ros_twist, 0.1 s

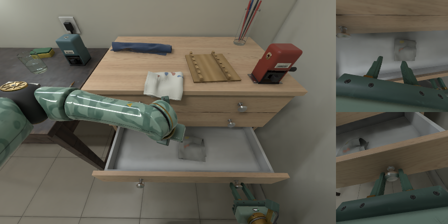R 368 -287 515, 85 -1 -53, -1 -100 1, 34. L 512 -12 686, 34 -18 -92, -31 -95 7, 49. Base. Head 0 50. Camera 274 0 1108, 64 0 -77, 0 -100 0

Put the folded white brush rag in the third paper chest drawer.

right_twist: {linear: {x: 0.000, y: 0.000, z: 0.000}, angular: {x: 0.00, y: 0.00, z: 0.00}}
right_gripper: {position: 0.024}
left_twist: {linear: {x: 0.004, y: 0.017, z: 0.049}, angular: {x: 0.39, y: -0.38, z: -0.41}}
left_gripper: {position: 0.051}
cmd_vel: {linear: {x: 0.000, y: 0.000}, angular: {z: 0.00}}
head: {pan: 0.00, tilt: 0.00}
